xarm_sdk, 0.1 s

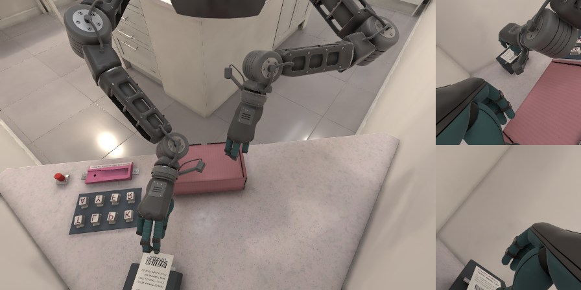R 786 -111 132, 69 -10 -71, 71 -8 70, 34, tips 15 22 124, 23 71 126, 6 71 125, -10 40 66. L 537 71 161, 1 0 -100, -95 32 -1, 36, tips 14 -21 124, 24 -73 125, 6 -73 125, -10 -41 66. Base. Camera 870 33 666, -55 -2 -83, -4 100 0
right.set_servo_cartesian([785.7, -110.6, 131.9, 135.6, 0.9, 82.9])
right.set_gripper_position(302)
right.move_thumb(14.8, 22.2, 124.4)
right.move_index(23.4, 71.2, 125.6)
right.move_middle(5.8, 71.4, 125.4)
right.move_ring(-9.9, 40.1, 65.8)
left.set_servo_cartesian([536.6, 71.2, 160.6, -179.5, 0.3, -108.7])
left.set_gripper_position(321)
left.move_thumb(14.4, -21.4, 123.9)
left.move_index(24.1, -72.8, 125.2)
left.move_middle(6.4, -72.6, 125.4)
left.move_ring(-9.8, -40.6, 66.0)
base.move(0.0, 0.0, 0.0)

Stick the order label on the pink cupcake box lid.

right.set_servo_cartesian([790.7, -111.0, 96.8, 136.1, 0.8, 82.9])
right.set_gripper_position(305)
right.move_thumb(14.7, 21.8, 124.4)
right.move_index(23.4, 71.1, 125.7)
right.move_middle(5.8, 72.2, 125.4)
right.move_ring(-9.9, 40.1, 65.9)
left.set_servo_cartesian([536.8, 71.0, 160.8, -179.5, 0.3, -108.7])
left.set_gripper_position(322)
left.move_thumb(14.5, -21.2, 123.9)
left.move_index(24.1, -72.6, 125.2)
left.move_middle(6.5, -72.5, 125.4)
left.move_ring(-9.8, -40.7, 66.1)
base.move(-0.1, 0.0, 0.0)
